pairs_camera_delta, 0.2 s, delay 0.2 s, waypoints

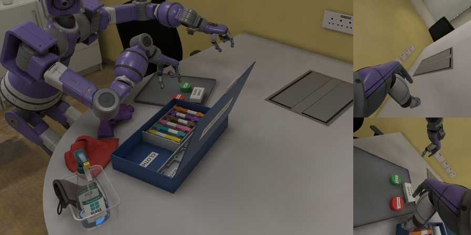R -23 -149 1526, 18 91 38, 84 -34 43, 47, tips 16 5 125, 15 89 125, 6 44 75, -10 40 66. L 227 -326 1669, 43 73 53, -90 29 34, 27, tips 15 -18 125, 15 -76 126, 6 -44 74, -10 -40 66. Base. Camera 847, -4 -83 -56

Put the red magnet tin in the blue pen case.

R: position x=+19 y=+15 z=+49 rotation rx=-1.2 ry=-2.8 rz=-2.2 grip=+1 thumb thumb_x=+0 thumb_y=-1 thumb_z=+0 index index_x=+0 index_y=+0 index_z=+0 middle middle_x=+0 middle_y=+0 middle_z=-1 ring ring_x=+0 ring_y=+0 ring_z=-1 | L: position x=+23 y=-35 z=+55 rotation rx=-4.0 ry=-1.6 rz=-1.4 thumb thumb_x=+0 thumb_y=+0 thumb_z=+0 index index_x=+0 index_y=+0 index_z=+0 middle middle_x=+0 middle_y=+0 middle_z=-1 ring ring_x=+0 ring_y=+0 ring_z=+0 | base forward=+0 left=+0 turn_left=+0.0
